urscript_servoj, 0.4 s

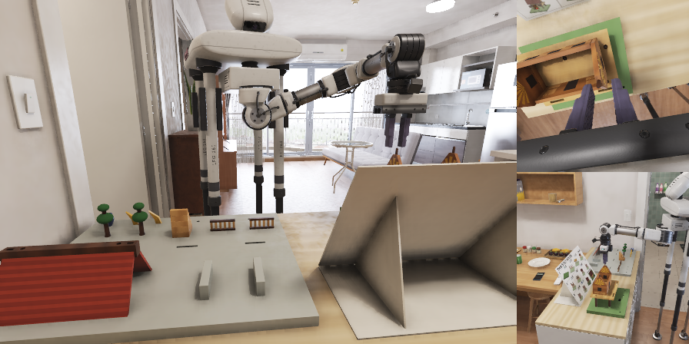R joints -77 111 85 97 -111 -92 -5, 697 216 263, 0 0 -100, -30 -96 0, 24. Torso joints 680. Base. Camera 1195 -348 344, -91 34 -23, 35 94 -1
servoj([-1.3415, 1.9318, 1.4819, 1.6996, -1.9391, -1.6053, -0.0807])
rq_move(200)
set_torso([0.680])
set_base([0.000, 0.000, 0.0000])

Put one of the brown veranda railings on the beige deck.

servoj([-1.3317, 1.9016, 1.4352, 1.9436, -1.9261, -1.5735, 0.0260])
rq_move(189)
set_torso([0.682])
set_base([0.000, 0.000, 0.0001])
